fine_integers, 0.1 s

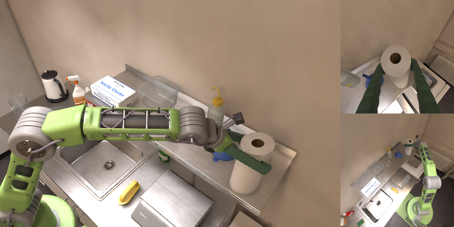R 667 -549 172, 63 -39 -67, -52 -85 0, 99. Camera 86 -677 858, 55 47 -69, 65 -76 0
66659,-54855,17246,25887,-7360,11432,9863

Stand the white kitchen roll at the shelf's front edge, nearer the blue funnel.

66654,-54847,17251,25894,-7346,11385,13872
